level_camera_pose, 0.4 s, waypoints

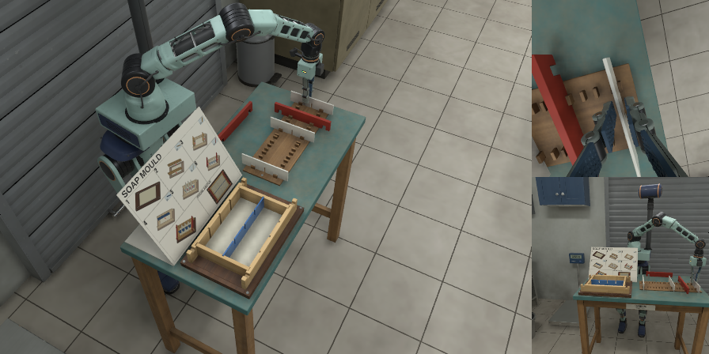R 153 1336 1573, -1 100 0, 48 0 88, 17. Base. Camera 1395, -1 76 65, 100 1 0
R538834643499600500548500588017 B500500500

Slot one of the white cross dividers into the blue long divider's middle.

R538834643499600500548500588000
